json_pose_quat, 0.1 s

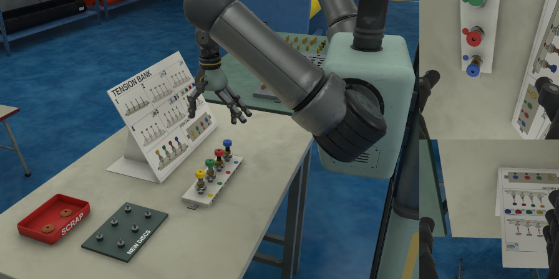R 529 -400 304, 0 0 -100, 0 100 0, 126, tips 0 -75 145, 23 74 147, 0 74 147, -23 74 147. L 441 -79 175, -3 1 -100, 99 -10 -3, 113, tips 0 65 145, 23 -102 129, 0 -65 147, -23 -102 129. Base. Camera 89 1028 701, 27 -84 -46, -95 -30 -1
{"right": {"position": [0.529, -0.400, 0.304], "rotation": [0.001, 0.000, -1.000, -0.001], "gripper": 0.126, "thumb": [0.000, -0.075, 0.145], "index": [0.023, 0.074, 0.147], "middle": [0.000, 0.074, 0.147], "ring": [-0.023, 0.074, 0.147]}, "left": {"position": [0.441, -0.079, 0.175], "rotation": [0.013, -0.740, -0.672, 0.011], "gripper": 0.113, "thumb": [0.000, 0.065, 0.145], "index": [0.023, -0.102, 0.129], "middle": [0.000, -0.065, 0.147], "ring": [-0.023, -0.102, 0.129]}, "base": [0.000, 0.000, 0.000]}

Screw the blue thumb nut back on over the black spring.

{"right": {"position": [0.528, -0.400, 0.304], "rotation": [0.001, 0.000, -1.000, 0.000]}, "left": {"position": [0.447, -0.072, 0.185], "rotation": [0.012, -0.609, -0.793, 0.013], "gripper": 0.126, "thumb": [0.000, 0.076, 0.145], "index": [0.023, -0.102, 0.130], "middle": [0.000, -0.074, 0.147], "ring": [-0.023, -0.103, 0.129]}}
